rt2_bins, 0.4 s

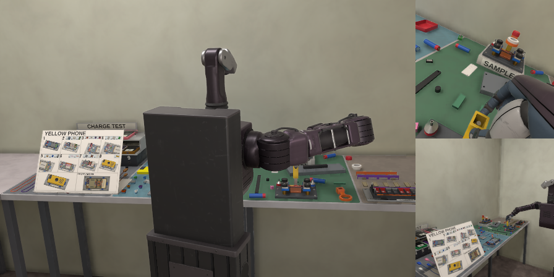R 589 -96 105, -7 35 -93, 97 25 2, 8, tips 13 25 104, 13 54 105, 5 38 52, -8 35 47, -18 35 43. Base. Camera -1014 -494 669, 87 43 -26, 43 -90 -5

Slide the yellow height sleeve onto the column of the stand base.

0 128 129 103 128 128 128 255 128 128 128 128 128 128 128 128 128 128 128 128 128 128 128 128 128 128
